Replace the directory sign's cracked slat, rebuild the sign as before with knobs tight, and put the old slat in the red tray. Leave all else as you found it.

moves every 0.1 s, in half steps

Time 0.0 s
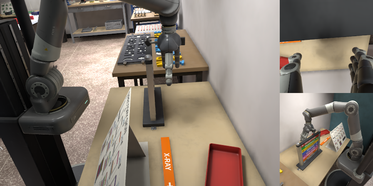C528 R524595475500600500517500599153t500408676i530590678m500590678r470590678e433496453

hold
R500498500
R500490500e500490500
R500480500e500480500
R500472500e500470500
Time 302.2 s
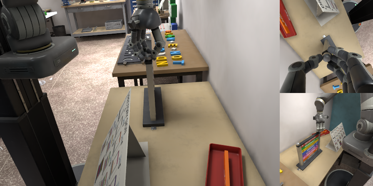C528 R502567459500600500427500568025t500476675i530513675m500524678r470514676e432437424

R496500502500610500500t500503499i500505502m500494498r500505501
R496500502500610500500t500502499i500504501m500495499r500504501e496490526
R498500502500610500500t500502499i500504501m500496499r500503501
R498500502500608500500i500502501m500495499
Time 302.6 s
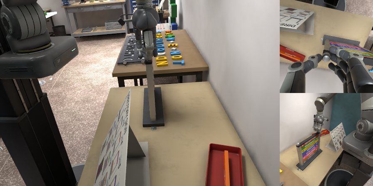C528 R502567459500600500501500600026t500474675i530518677m500523678r470518677e431434431

R498500502500606500500t500506498i500499500m500494499r500499500
R498500502500604500500t500508498
R498500500500604500500t500509497m500494498r500498499
R498500500502604500500t500508498m500494498
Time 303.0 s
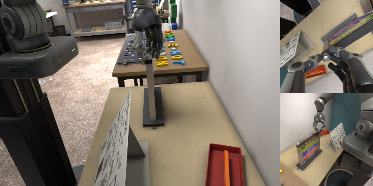C528 R501567458500600500572500569025t500475675i530517677m500523678r470517677e430433437

R500500502500602500500t500505499i500501500m500495499r500501500
R500500502500604500500t500503500
R500500502500604500500t500502500m500496499r500502501
R500500502500604500500t500502500i500502501r500502501
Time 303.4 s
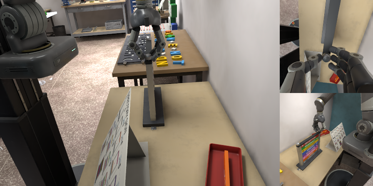C528 R501567459500600500600500496026t500475676i530518677m500523679r470518677e430432441

R500500502500602500500t500501500
R500500500500602500500
R498500500500604500500t500501499m500497499r500501500
R498500500500604500500i500501500
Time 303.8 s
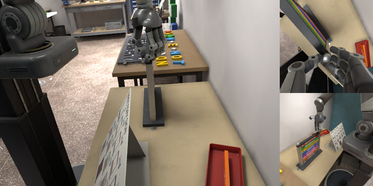C528 R501567459500600500567500426027t500474676i530519678m500524679r470520678e429432445

R498500500500602500500t500500499r500501500
R498500500500602500500e498500506
R498500500500604500500t500502500i500499500m500494499
R498500500500604500500t500506498i500498499r500498499
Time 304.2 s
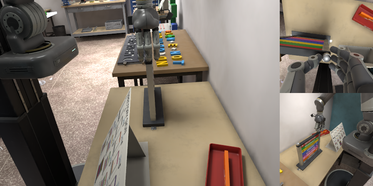C528 R501567459500600500494500400027t500474676i530519678m500524679r470520678e429432447

R500500502500604500500t500509498i500496499m500492498r500496499
R500502502500602500500
R498500500500602500500t500506499m500493498r500498500
R498500500500582500500t500502499i500501500m500496499r500501500
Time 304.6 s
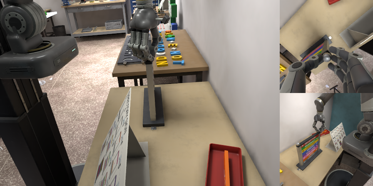C528 R502567459500600500426500432025t500476676i530516677m500524679r470517677e429431450

R498500500500550500500t500499500m500499500r500502500
R498500500500524500500t500498499i500504500m500502500r500504500
Rt500497500i500505500m500503500r500505500
Rt500496500i500506501m500504500r500505501
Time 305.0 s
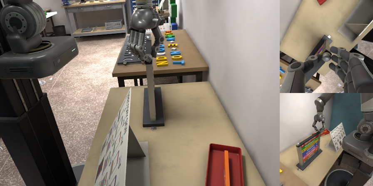C528 R501567459500600500416500446030t500473675i530520677m500526679r470521677e429431451

R500500500500500500500t500494500i500509500m500505499r500508500
Rt500495500i500508501m500503499r500507501
Rt500497500
Rr500503501
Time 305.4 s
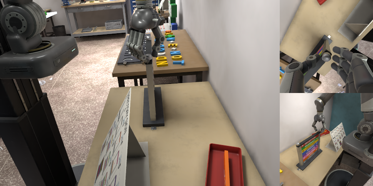C528 R501567459500600500416500446038t500468675i530528678m500530678r470528678e429431451

R500500500500474500500
R500498500500432500500i500501500
R500498500500408500500r500501500
R500498500500402500500
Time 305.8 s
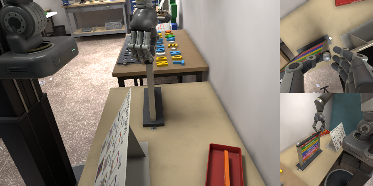C528 R501567459500600500455500411039t500468676i530529678m500530678r470529678e429431450

R500498500500402500500
R500496500500402500500
R500496498500400500500
R500498498500400500500e501502482
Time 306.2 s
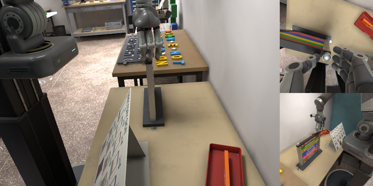C528 R501566459500600500529500404039t500468676i530529678m500530678r470529678e428431447

R500500500500402500500
R500500500500404500500
R500500500500402500500
R500500500500400500500
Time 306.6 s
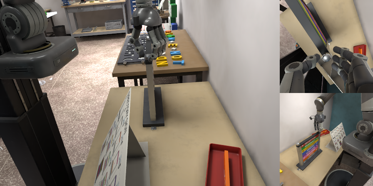C528 R501566459500600500587500451039t500468676i530529678m500530678r470529678e429432444

R500500500500398500500
R498500500500398500500
R498500500500398500500
R500500500500396500500
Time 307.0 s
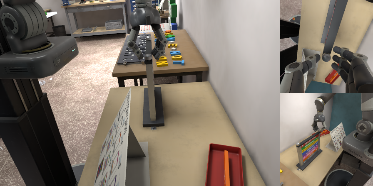C528 R501566459501600500596499528039t500468676i530529678m500530678r470529678e429432441

R500500498500396502500e506504476
R500500498500398500500
R502500500500398500500
R500500502500396500500
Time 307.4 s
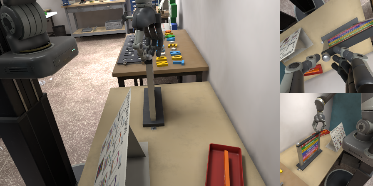C528 R501566459500600500547500588039t500468676i530529678m500530678r470529678e430433437

R500500500500396500500
R500500498500396500500
R500502498500394500500e506510468
R500502500500394500500t500504500i500495500m500495500r500495500
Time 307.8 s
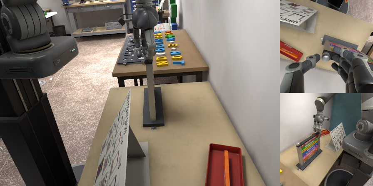C528 R501567459500600500468500595039t500468676i530529678m500530678r470529678e430434431

R500502500500392500500
R500504500500392500500t500504500i500495500m500495500r500495500
R500504500500392500500t500504500i500496500m500495500r500496500
R500502500500402500500t500504500r500497500
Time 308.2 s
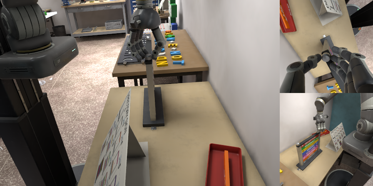C528 R501567459500600500409500541029t500473676i530524678m500524678r470524678e432437424

R500500500500444500500t500507498i500496499m500496499r500496499
R500500500500482500500t500519493i500491497m500490497r500491497
Rt500527488i500486495m500485494r500486495
Rt500522490i500490496m500487495r500490496
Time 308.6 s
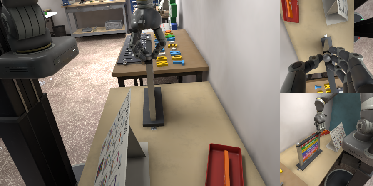C528 R502567458500600500403500525023t500478674i530513675m500525678r470513675e433438421

R496500502500512500500t500518494i500495499m500485496r500495499
R494500502500552500500t500511496i500501501m500487497r500501501
R494498502500592500500t500508498i500504502m500489497r500504502
R494500502500610500500t500505499i500505502m500491498r500505502
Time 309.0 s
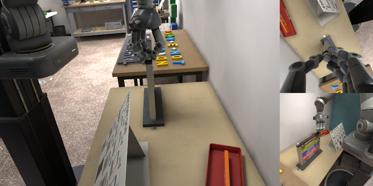C528 R502567458500600500425500566024t500477675i530513675m500525678r470513675e432437425

R494500504500610500500t500503499i500505502m500493498r500505502
R496500504500608500500t500502500i500505502m500494499r500505502
R498500502500608500500t500501499i500504501m500496499r500504501
R498500502500606500500t500501500i500504501r500503501
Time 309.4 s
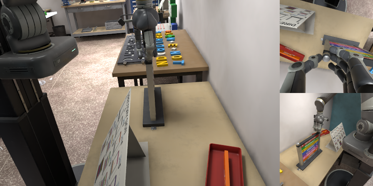C528 R502567459500600500487500599025t500475676i530518677m500523678r470518677e431434432

R498500502500606500500m500497499r500503501
R498500502500604500500t500503499r500501500e499496518
R498500502500604500500t500506498i500499500m500495499r500499500
R500500500500604500500
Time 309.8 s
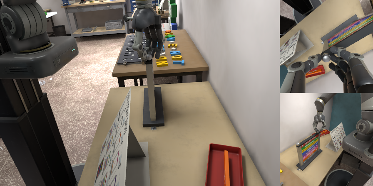C528 R501567459500600500570500571026t500474676i530520677m500523678r470519677e430433437

R500500500500604500500t500507498i500498500
R500500502500604500500
R500500502500602500500
R500500500500602500500t500504499
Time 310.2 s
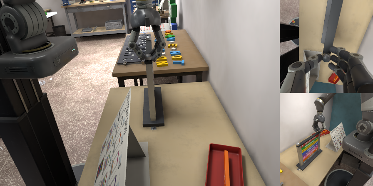C528 R501567459500600500600500500025t500475676i530518677m500524679r470518677e430432441

R500500502500604500500t500503499i500501500m500496499r500501500
R500500502500602500500t500501500i500502500
R500500500500602500500m500496499r500502500
R500500500500604500500m500496499
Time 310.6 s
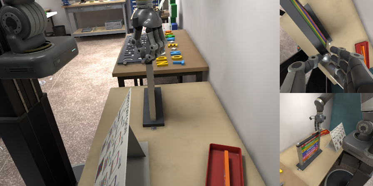C528 R501567459500600500570500428026t500475676i530520677m500524679r470520677e430432445

R500500500500604500500t500501500
R500500500500602500500t500502499
R498500500500602500500t500503499i500499500m500495498r500499500
R498500500500604500500
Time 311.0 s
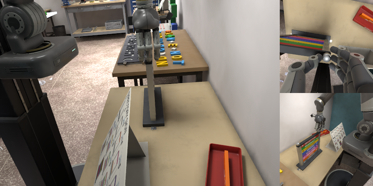C528 R501567459500600500498500400026t500475676i530520677m500524678r470520677e429432448

R500500500500604500500t500504499m500494498e498500506
R500500502498602500500r500499500
R498500502500602500500
R498500502500598500500t500503499m500496499
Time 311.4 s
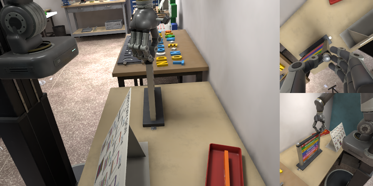C528 R501567459500600500427500431026t500475676i530519677m500524678r470519677e429432450

R498500500500570500500t500501500m500498500
R498500500500540500500t500499500i500501500m500501500r500501500
R498500500500516500500t500497500i500503500m500502500r500503500
R500500500500504500500t500496500i500504500m500503500r500505500
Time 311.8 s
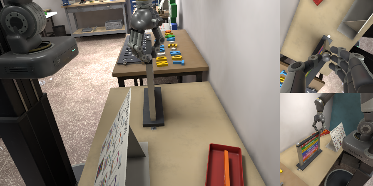C528 R501567459500600500412500453029t500473676i530520677m500526679r470520677e429432452

Rt500495500i500505500m500504500r500506500
Rt500495500i500507501r500508501
Rt500497500i500507501
hold
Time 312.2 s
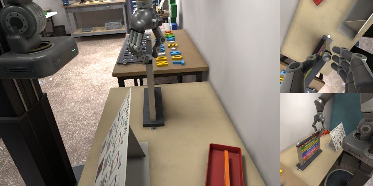C528 R501567459500600500412500453037t500469676i530528678m500529679r470528678e429432452

R500500500500492500500r500502500
R500498500500458500500i500501500
R500498498500420500500
R500496500500404500500
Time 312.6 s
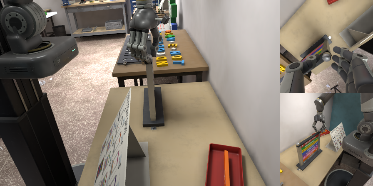C528 R501567459500600500438500422038t500469676i530529678m500529679r470529678e429432451

R500496500500402500500
R500498500500402500500
R500498500500400500500
R500498500500402500500
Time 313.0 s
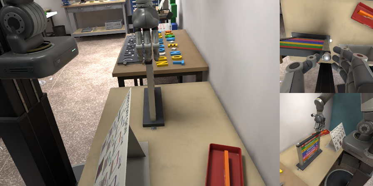C528 R501567459500600500509500400038t500469676i530529678m500529679r470529678e429432449

R500498500500402500500
R498500500500402500500e501500482
R500500500500402500500
R500500498500402500500
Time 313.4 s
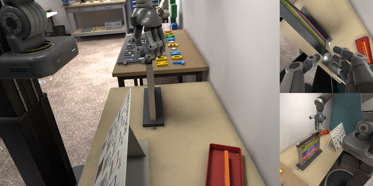C528 R501566459500600499575499434038t500469676i530529678m500529679r470529678e429432445

R500500500500398500500
R500500500500398500500
R500500500500398502500
R500500498500396502500
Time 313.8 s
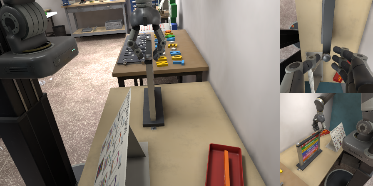C528 R501566459500600500600500508038t500469676i530529678m500529679r470529678e429432442

R500500498500398500500
R498500500500398500500
R500500500500396500500
R500500500500396500500e504506474
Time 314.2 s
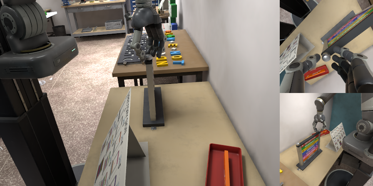C528 R501566459500600500564500577038t500469676i530529678m500529679r470529678e429432439

R500500500500398500500
R500500498500398500500
R500500500500398500500
R500502500500396500500
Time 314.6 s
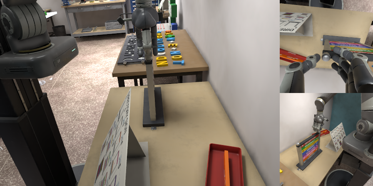C528 R501567459500600500490500600038t500469676i530529678m500529679r470529678e430433433

R500504500500396502500t500505500i500495500m500494500r500495500
R500502500500394500500
R500502500500392500500t500505500i500495500m500494500r500495500
R500502500500392500500t500503499i500498499m500497499r500499499
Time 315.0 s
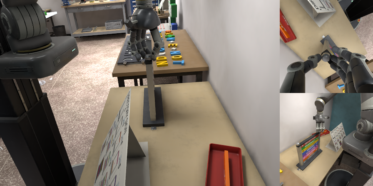C528 R501567459500600500420500560028t500472676i530524678m500524679r470525678e431435427

R500502500500412500500t500512496i500494498m500493497r500494498
R500502500500458500500t500521492i500490497m500489496r500490497
R500500502500490500500t500525489i500487496m500486495r500487496
R498500502t500523490m500485495r500491497
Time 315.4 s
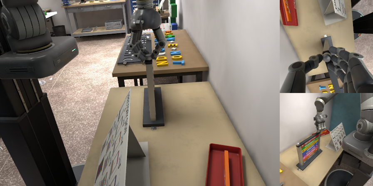C528 R502567458500600500406500534023t500478674i530514675m500524678r470514675e433437423

Rt500519493i500495499r500495499
R494500502500522500500t500513496i500501501m500487497r500501501
R494500502500566500500t500510497i500504502m500489497r500504502
R494500502500600500500t500507498i500505502m500491498r500505502
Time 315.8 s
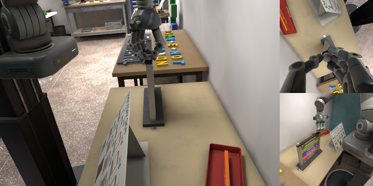C528 R502567458500600500416500554024t500478675i530513675m500524678r470513675e432436425

R496500504500610500500t500505499i500506502m500492499r500506502
R496500504500610500500t500503500i500505502m500494499r500505502
R496500504500608500500t500502499i500504501m500495499r500504501e496492524
R498500502500608500500t500501499i500504501m500496499r500504501
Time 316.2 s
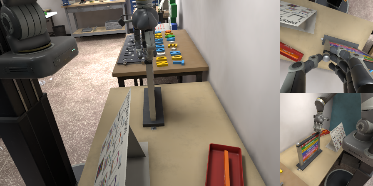C528 R501567459500600500492500600025t500475676i530519677m500523678r470520677e431434432

R498502502500606500500t500502499
R498500502500604500500
R498500502500604500500t500505499i500499500m500495499r500499500
R500500502500606500500t500510497i500497499m500493498r500497499
